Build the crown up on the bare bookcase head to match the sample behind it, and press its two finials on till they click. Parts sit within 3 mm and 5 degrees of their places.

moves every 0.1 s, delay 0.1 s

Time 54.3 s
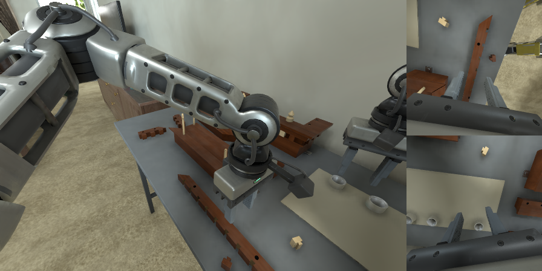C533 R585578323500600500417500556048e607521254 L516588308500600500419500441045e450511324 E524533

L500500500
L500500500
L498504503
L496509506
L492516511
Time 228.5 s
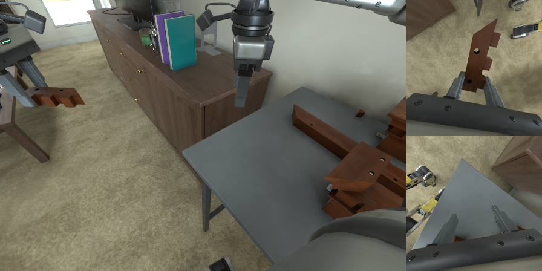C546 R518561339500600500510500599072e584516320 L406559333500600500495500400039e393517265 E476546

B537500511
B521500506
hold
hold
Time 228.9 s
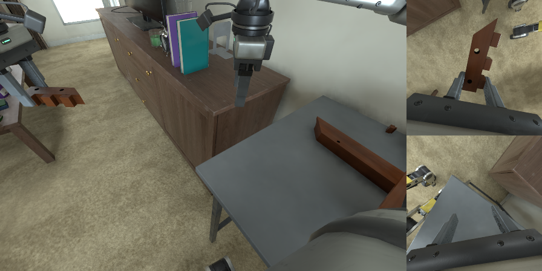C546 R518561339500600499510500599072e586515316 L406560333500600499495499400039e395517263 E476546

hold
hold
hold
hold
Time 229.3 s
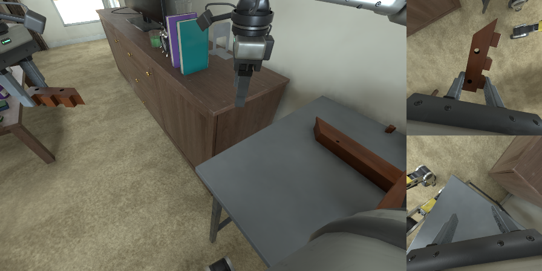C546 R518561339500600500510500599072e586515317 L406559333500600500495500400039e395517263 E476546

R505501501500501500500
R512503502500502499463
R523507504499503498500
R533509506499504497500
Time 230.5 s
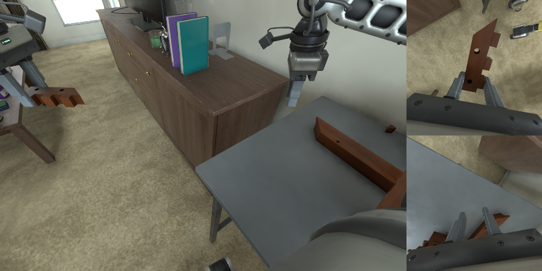C546 R560573351513599495530500595035e605528303 L406559333500600500495500400039e395517263 E476546

R542512525500506495500
R542511525500505495500
R544512522500506495500
R546511520501506496500
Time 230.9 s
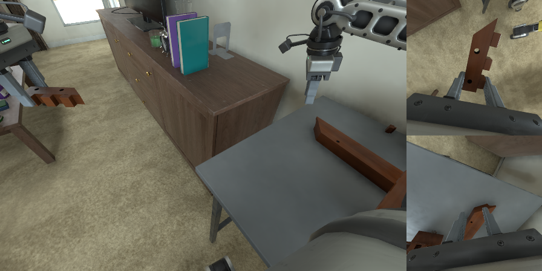C546 R579578362519598493539499592035e605528303 L406559333500600500495500400039e395517263 E476546

R547511517501505496500
R548511514501505495500
R549511511501505495500
R550511508501505496500
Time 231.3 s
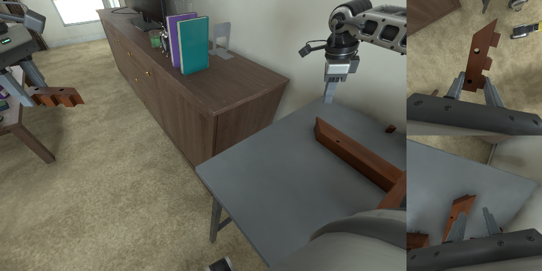C546 R601583369525597492547496588035e605530303 L406559333500600500495500400039e395517263 E476546

R551511505501505496500
R550511502501505496500
R549511498501506495500
R549511495501506495500
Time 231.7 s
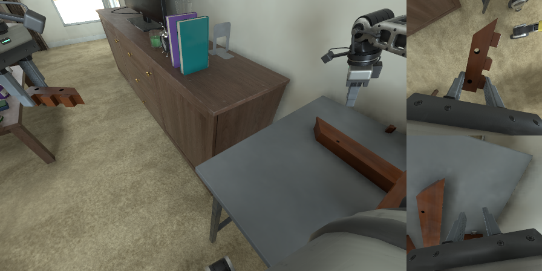C546 R623588370529595490553492584035e605532303 L406559333500600500495500400039e395517263 E476546

R549512493501506495500
R548513491501506495500
R543512491501505495500
R536510491501504495500
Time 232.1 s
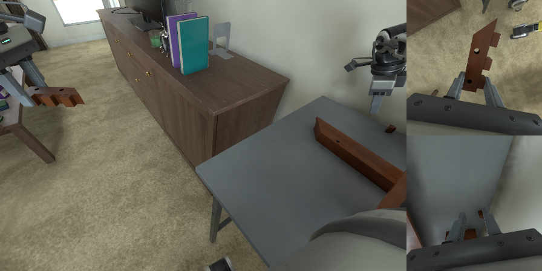C546 R644594366535593488560487579035e604534305 L406559333500600500495500400039e395517263 E476546

R526507493501503497500
R516504496501502498500
R507501499
R502500500
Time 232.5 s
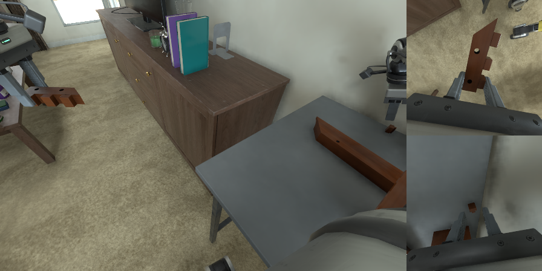C546 R654597364539591488563484576035e603535306 L406559333500600500495500400039e395517263 E476546

R500500500
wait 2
R500503499
R501507497
R502511496500499500500
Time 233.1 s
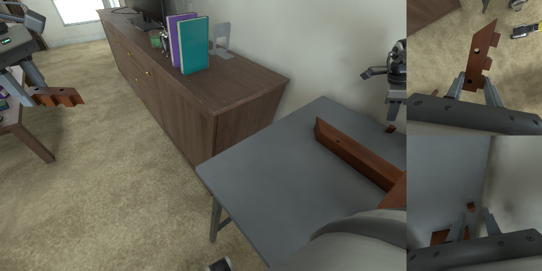C546 R655597364539591488563483576035e603536305 L406559333500600500495500400039e395517263 E476546

R502513496
R502513496500499500500
R503513497
R504512498
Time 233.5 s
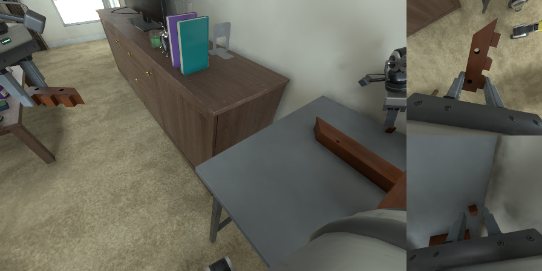C546 R656603362539591488562484577035e604538305 L406559333500600500495500400039e395517263 E476546

R504511499
R504508499
R503506499
hold
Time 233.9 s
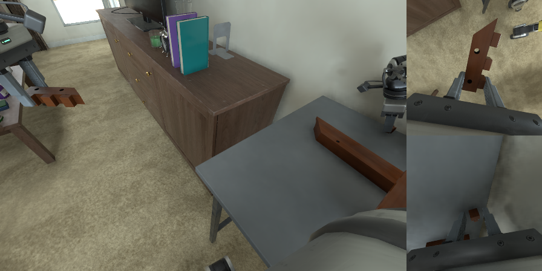C546 R657607361539591488562484577035e603540306 L406559333500600500495500400039e395517263 E476546

hold
R500500500
R500500500500500500465
hold
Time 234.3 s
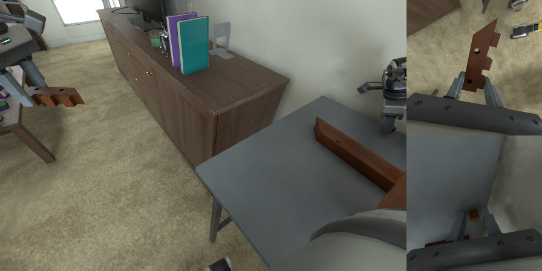C546 R658608361539591488562484577024e602540306 L406559333500600500495500400039e395517263 E476546

hold
hold
hold
hold
R500496500
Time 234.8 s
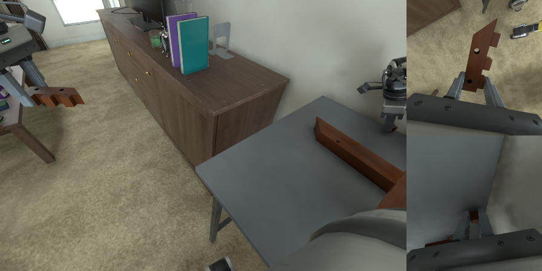C546 R658608361539591488562484577019e602540306 L406559333500600500495500400039e395517263 E476546

R498491501
R492485503499498501500e504488496
R485480505499496501500
R474477508499495502500
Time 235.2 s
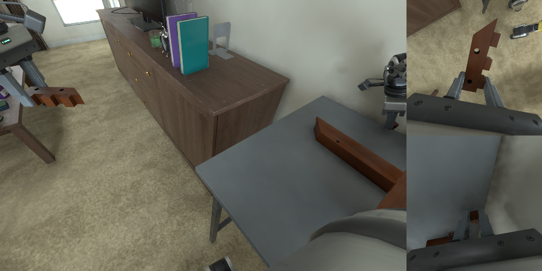C546 R655603362539592488560485579019e605536304 L406560333500600500495500400039e395517263 E476546

R465477511498493502500
R458479512498492502500
R453481511498492503500
R451482509498493503500
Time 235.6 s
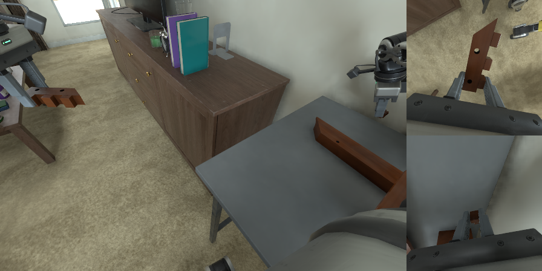C546 R639593367537592491552488585019e607533301 L406560333500600500495500400039e395517263 E476546

R449483506498493503500
R449484502498493503500
R449484499498493503500
R449485495499493502500
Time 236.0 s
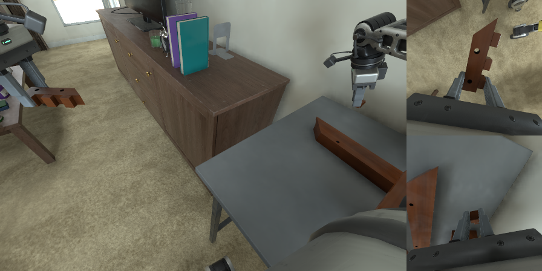C546 R617586369534594492542492590019e606531302 L406560333500600500495500400039e395517263 E476546

R449486492499494502500
R450486488498494503500
R450486486498494503500e497493502
R451486482499494502500
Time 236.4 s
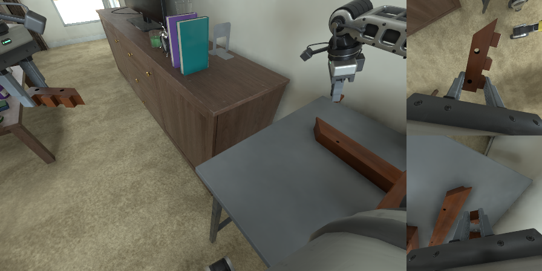C546 R594579365532594494533495594019e606529302 L406560333500600500495500400039e395518263 E476546

R453486479499494502500
R455486476498494502500
R457485473498493502500
R458484470498493503500
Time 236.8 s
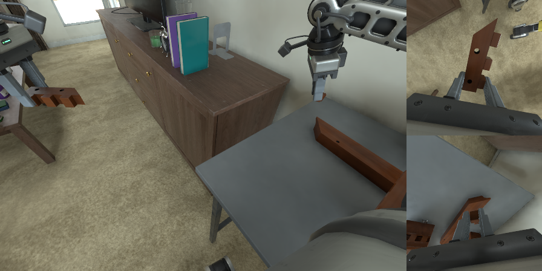C546 R574572355531595496524496597019e604527304 L406560333500600500495500400039e395517263 E476546

R460483467498493503500
R463482464498492502500e496490503
R466482463498492502500
R471482464498492503500
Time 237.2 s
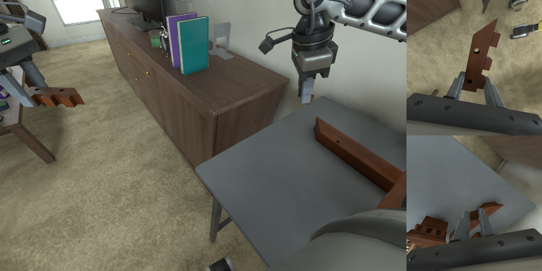C546 R557564340529596498512498599019e602523305 L406559333500600500495500400039e395517263 E476546

R476484468499493503500
R484488477499495502500
R490493486498496501500
R495497493
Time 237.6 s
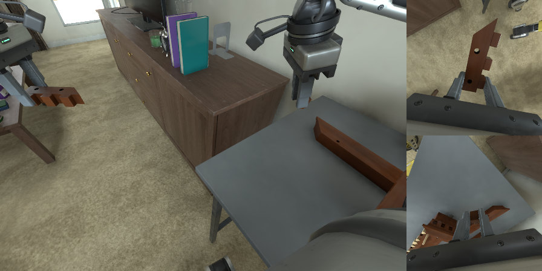C546 R548558328526597500502499600019e601521306 L406559333500600500495500400039e395517263 E476546

R498499498
hold
hold
B495500498
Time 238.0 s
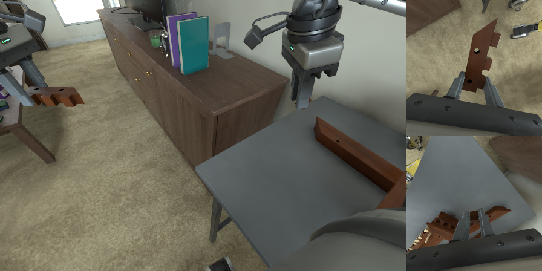C546 R547558327526597499501501600019e600520307 L406559333500600500495500400039e395517263 E476546

B483500491
B468500483
B458501479
B457501479
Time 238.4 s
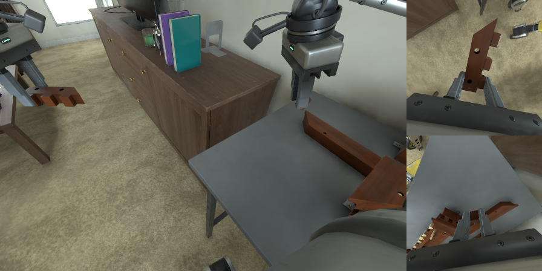C546 R547558327526597499501501600019e600520307 L406559333500600500495500400039e395517263 E476546

R499500500501500500500 B467501484
B484500492
B498500495
B503500492
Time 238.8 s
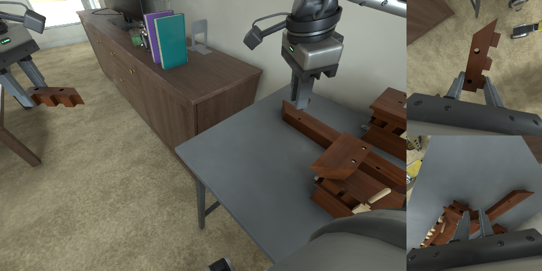C546 R547558327526597500501500600019e600520307 L406559333500600500495500400039e395517263 E476546

B502500484
B500500476
R502500499 B500500469
L501500501 B500500462
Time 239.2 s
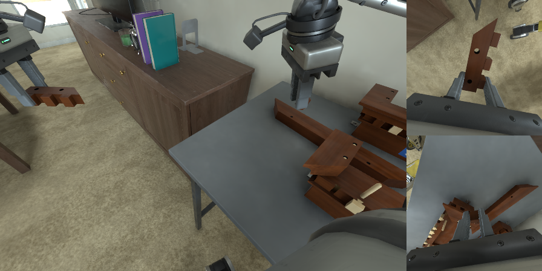C546 R547558327526597500501500600019e601520307 L406559333500600500495500400039e395517263 E476546

B500500455
B500500449
B500500443
B500500438
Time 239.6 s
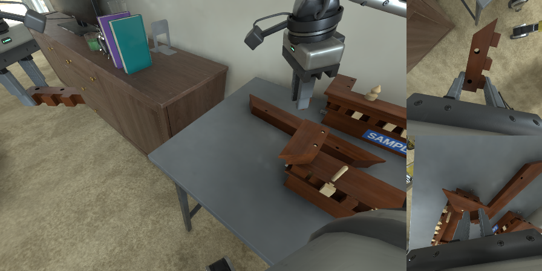C546 R548558327526597500501500600019e601521306 L406559333500600500495500400039e395517263 E476546

B500500434
B500500430
L501500501 B500500426
R501500500 B501500423
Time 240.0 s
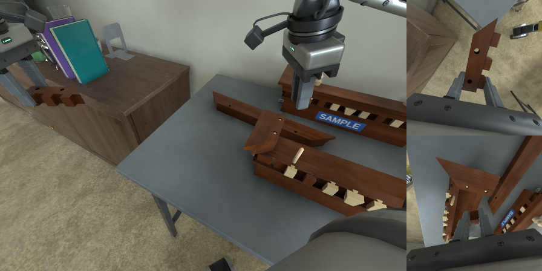C546 R548558327526597500501500600019e601521306 L406559334500600500495500400039e395517264 E476546

B501500420
B501500419
B500500418
B500500418
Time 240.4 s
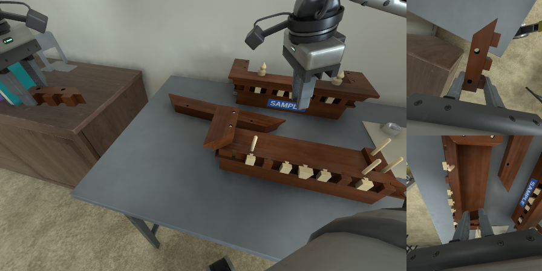C546 R548558327526597500501500600019e601521306 L406559334500600500495499400039e395517264 E476546

B500500418
B501500420
B501500422
B500500424
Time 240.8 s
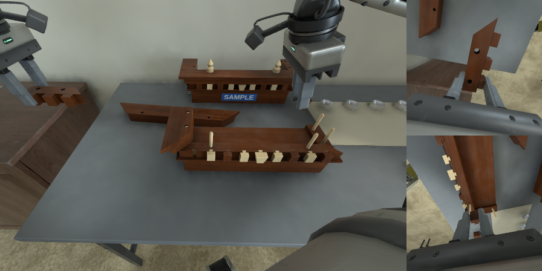C546 R548558327526597500501500600019e601521306 L406559334500600500495500400039e395517264 E476546

B500500427
L500499499 B500500431
B501500435
B501500440
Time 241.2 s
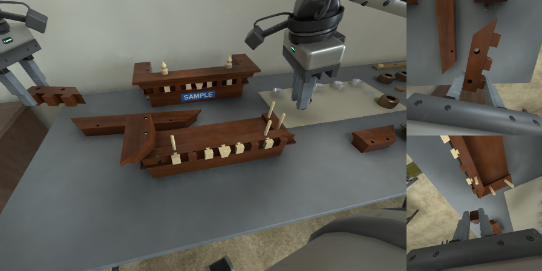C546 R548558327526597500501500600019e601521306 L406559334500600500495500400039e395517264 E476546

B500500445
B500500451
B500500458
R499500500 L499500500 B500500465
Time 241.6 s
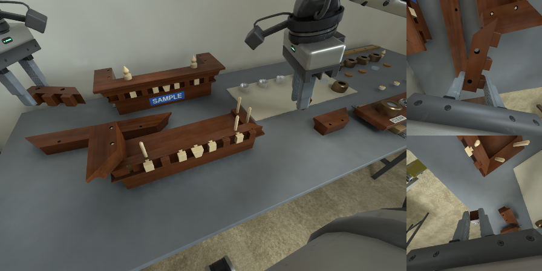C546 R548558327526597500501500600019e601521306 L406559334500600500495500400039e395517264 E476546

B500500471
R499500500 L499500499 B500500478
B500500486
L499500499 B500500494
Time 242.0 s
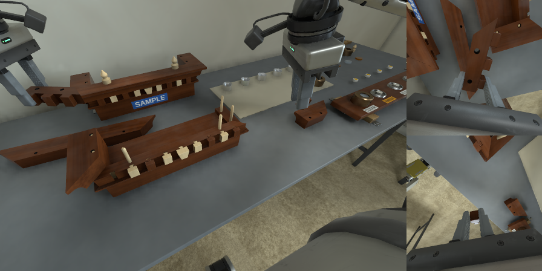C546 R547558327526597500501500600019e601520306 L406559333500600500495500400039e395517263 E476546

R499499500
hold
R500500500
hold
